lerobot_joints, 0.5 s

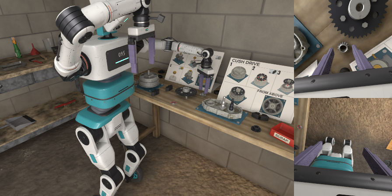R joints 130 21 -85 104 -49 98 -92, 302 -38 1190, 0 0 -100, 0 -100 0, 128. L joints 44 77 -48 88 -99 86 -122, 418 518 866, 0 0 -100, -77 63 0, 58. Torso joints 374. Base. Camera 770 -714 1460, -50 73 -47, 84 54 -3
{"right_j1.pos": 130.2, "right_j2.pos": 20.8, "right_j3.pos": -84.8, "right_j4.pos": 103.6, "right_j5.pos": -48.5, "right_j6.pos": 98.3, "right_j7.pos": -92.2, "right_grip.pos": 100, "left_j1.pos": 44.1, "left_j2.pos": 76.9, "left_j3.pos": -48.3, "left_j4.pos": 88.1, "left_j5.pos": -99.3, "left_j6.pos": 86.2, "left_j7.pos": -121.5, "left_grip.pos": 45, "t1.pos": 374.2, "forward.pos": 0.0, "left.pos": 0.0, "turn_left.pos": 0.0}

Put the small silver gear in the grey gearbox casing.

{"right_j1.pos": 130.2, "right_j2.pos": 20.8, "right_j3.pos": -84.8, "right_j4.pos": 103.6, "right_j5.pos": -48.5, "right_j6.pos": 98.3, "right_j7.pos": -92.2, "right_grip.pos": 100, "left_j1.pos": 42.2, "left_j2.pos": 75.9, "left_j3.pos": -49.3, "left_j4.pos": 86.8, "left_j5.pos": -100.2, "left_j6.pos": 83.1, "left_j7.pos": -121.8, "left_grip.pos": 34, "t1.pos": 374.2, "forward.pos": 0.0, "left.pos": 0.0, "turn_left.pos": 0.0}
